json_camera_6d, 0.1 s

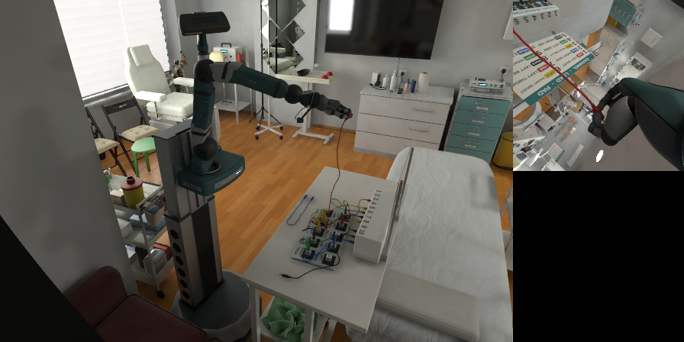R 357 -205 1262, 66 52 -54, 72 -22 66, 1, tips 18 36 106, 18 58 108, 7 45 62. Base. Camera 1915, -3 -87 -49
{"arm": {"position": [0.357, -0.205, 1.262], "rotation": [-0.225, 0.823, 0.521, 0.720, -0.220, 0.658], "gripper": 0.001, "thumb": [0.018, 0.036, 0.106], "index": [0.018, 0.058, 0.108], "middle": [0.007, 0.045, 0.062]}, "base": [0.000, 0.000, 0.000]}

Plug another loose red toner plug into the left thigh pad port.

{"arm": {"position": [0.362, -0.235, 1.248], "rotation": [-0.221, 0.829, 0.514, 0.715, -0.220, 0.663], "gripper": 0.000, "thumb": [0.019, 0.042, 0.103], "index": [0.019, 0.052, 0.105], "middle": [0.007, 0.045, 0.062]}, "base": [0.000, 0.000, 0.000]}
